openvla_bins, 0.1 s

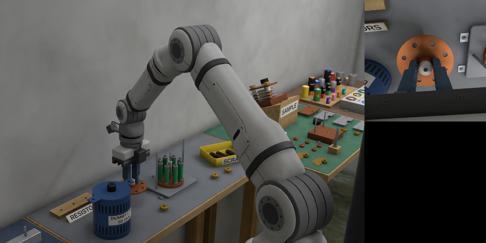R -150 177 1523, -4 93 37, 62 -27 74, 23. Camera 1603, 4 -93 -37

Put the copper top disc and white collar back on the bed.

131 110 123 128 128 128 22
